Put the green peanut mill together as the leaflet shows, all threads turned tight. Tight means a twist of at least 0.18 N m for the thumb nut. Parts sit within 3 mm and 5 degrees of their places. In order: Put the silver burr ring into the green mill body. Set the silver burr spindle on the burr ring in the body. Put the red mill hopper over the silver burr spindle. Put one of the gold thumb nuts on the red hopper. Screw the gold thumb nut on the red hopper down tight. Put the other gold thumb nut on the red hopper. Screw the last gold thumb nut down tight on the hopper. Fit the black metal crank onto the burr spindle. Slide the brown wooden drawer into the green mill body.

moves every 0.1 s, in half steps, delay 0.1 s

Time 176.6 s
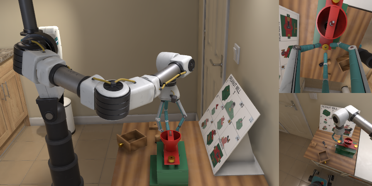C523 R522652519499600491406502533037t500475700i522512699m478513700e476581450

R497516500507476501500
R497512500504482501500
R499506501503488500500
hold
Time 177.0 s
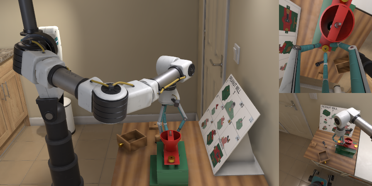C523 R522655519499600495402500520037t500475700i522512699m478513700e474582449

R499500501
hold
hold
Rt500503500i498499500m502498500
Rt500505500i496498500m504497500
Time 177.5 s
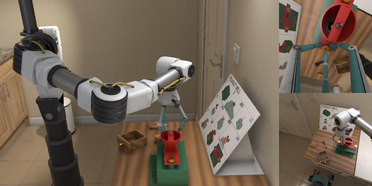C523 R522656519500600495402501519037t500475700i522512699m478513700e474582448

Rt500505500i496498500m504498500
Rt500505500i496498500m504498500
Rt500505500i496498500m504498500
Rt500501500i496498500m504498500
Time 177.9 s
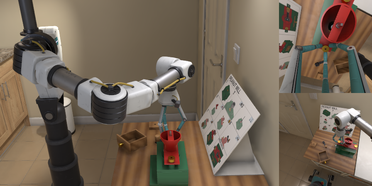C523 R522656519500600495402501519026t500481700i517510699m483510699e474582448

Rt500505498i495497498m505497498
Rt500515495i483490493m517490493
R497498503t500524491i472484487m528484487
Rt500527489i468482484m532482484
R496496502500504500500m531482485
R496496502500514500500t500525490i467482484
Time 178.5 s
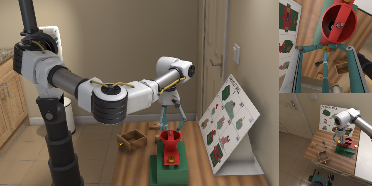C523 R523656519500600495402501519020t500485699i516508699m485508699e474582448

R494496500499526499500
R494496500499536499500i467483485
R494496503499540499500
R494496503500540497500i467486485
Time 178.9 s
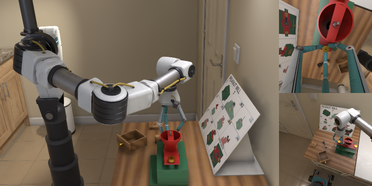C523 R522656519500600495405501531020t500485698i516506699m486509699e474583448

R496496502500540497500
R496496502500540497500t500524491i464489485m528478485
R494496503499538499500i464491485m527476485
R494496503500528500500i463493485m527474485
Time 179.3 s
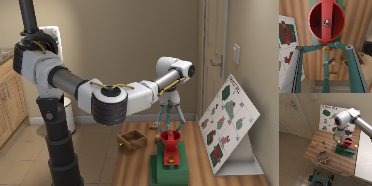C523 R523656519500600495415502553020t500485698i517504699m488512699e474584448

hold
Ri463493485m525473485
hold
Ri463493485m525472485
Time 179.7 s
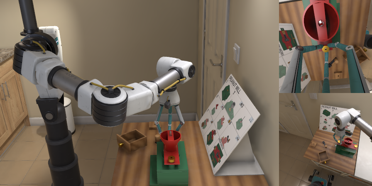C523 R522656519499600495422502563020t500485698i516506699m487512699e474584448

Rt500518494i474491490m522482490
Rt500506498i491497497m507493497
Rt500499500i501499500m500501500
Ri501500500m499501500
Rt500499500i501501500m499501500
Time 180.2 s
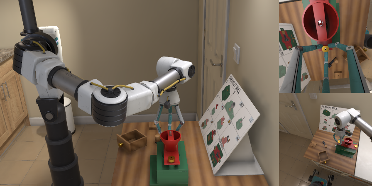C523 R522656519499600495422502563023t500482699i517507699m486512699e474584448

Rt500499500i502501500m498501500
Rt500496500i504503500m496502500
Rt500494500i504504500m495501500
Rm496499500
Ri501502500m497499500
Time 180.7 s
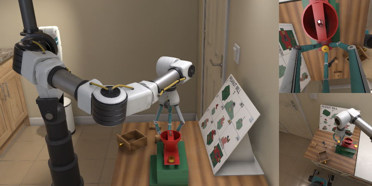C523 R522656519499600495422502563035t500476699i521510699m481514699e474584449

R499498501500496500500
R499498501500472500500i500501500m499500500
R499498501499448501500
R497498503500430503500
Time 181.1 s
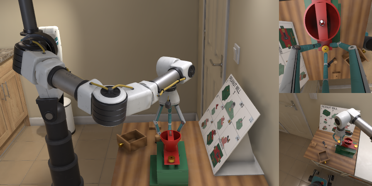C523 R522656519499600495414502551037t500475699i522512699m479513699e474584448

R497496503500428503500
R497496503500448503500
hold
R499498501500492500500
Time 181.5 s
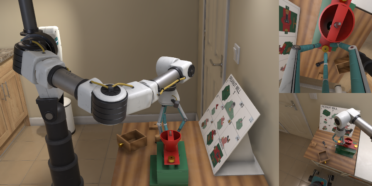C523 R522656519499600495402500521037t500475699i522512699m479513699e474583448

hold
hold
Rt500502500i498499500m501498500
Rt500504500i496498500m503497500
hold
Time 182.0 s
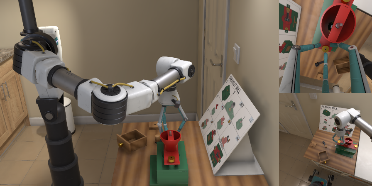C523 R522656519500600495402501519036t500475699i521512699m479513699e474583448

Rt500504500i496498500m504498500
Rt500504500i496498500m504498500
Ri496498500
Rt500504500i496498500m500501500
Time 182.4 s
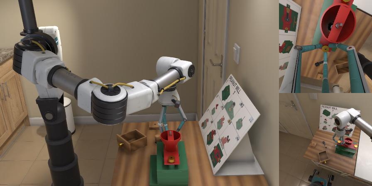C523 R522656519500600495402501519025t500481699i516509699m483509699e474583448

Rt500510497i486492495m514492495
R497498503t500522492i472484487m529483487
Rt500523490i470483485m531482485
Rt500521492i472484487m528483487
R497496503500510500500t500521492i471484486
R497496503500518500500i470484486m528482487
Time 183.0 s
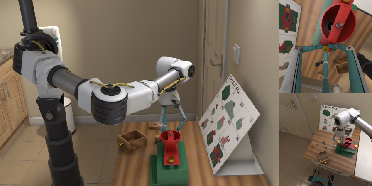C523 R522656519500600495402500520020t500484698i514508699m486509699e474583448

R497496503499526499500t500522491i469484485m529482486e498496496
R496496502500526497500t500525490i465482483m532479484
R496496502500522497500t500528488i461481479m535476481
R496496502500516500500t500529487i459482478m534475480
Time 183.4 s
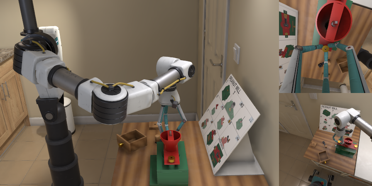C523 R522656519500600495406501535020t500484698i516505699m488510698e474582448

R497496500500512500500t500529488i458483479m533474481
R496496502500510500500i457484479m533473481
R496496502499510499500
R497496503499510499500t500526490i462488482m529473483
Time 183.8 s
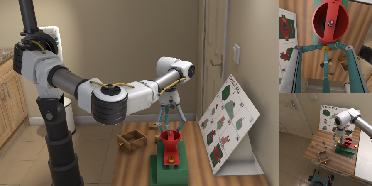C523 R522656519499600495408501540019t500484698i515505699m487511699e474583448

R499496504499508499500t500528489i461488481m531471481
R499496504500508500500t500529488i459487479m533470479
R497496503500508500500i458488479m533469479
R497496503500508500500
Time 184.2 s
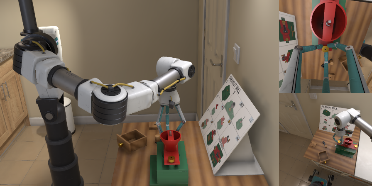C523 R522656519499600495411501545019t500484698i515504699m487511699e474583448

R499496504499508499500i458489479m532468479
R499496504499508499500
R499496504500508497500i457490479m531467479
R499496504501508499500
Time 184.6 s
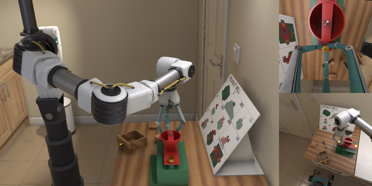C523 R522656519499600495413502549019t500484698i515504698m487511699e474583449

R499496504500508500500i456491479m531465479
R499496504500508500500
R499496504499508499500
R499496504499508499500i456492479m530464478
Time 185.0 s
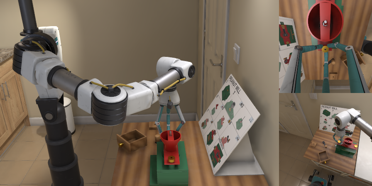C523 R522656519499600495415502552019t500484698i514505698m487511699e474583448

R499496504499508499500
R499496504500508500500i456493479m530463478
R499496504501508499500
R499496504501508499500
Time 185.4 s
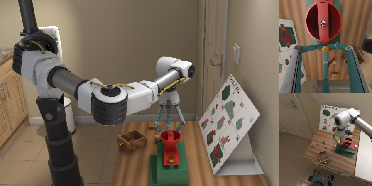C523 R522656519499600495417502556019t500484698i514505698m486510699e474583449

Ri457494480
R500496506499504499500
hold
Ri457494480m530462478
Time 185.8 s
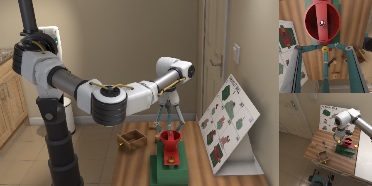C523 R522656519499600495418502558019t500484698i513506698m485510699e474583448

hold
Rt500522492i469490486m528475485
Rt500508498i489498497m509490497
Rt500499500i501500500m500501500
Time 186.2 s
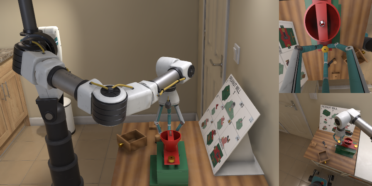C523 R522656519499600495418502558020t500483698i514506698m485510699e474583448

Rt500499500i500501500m499500500
Rt500499500i500501500m498500500
Rt500499500i500502500m497500500
Rt500497499i501502499m497501499
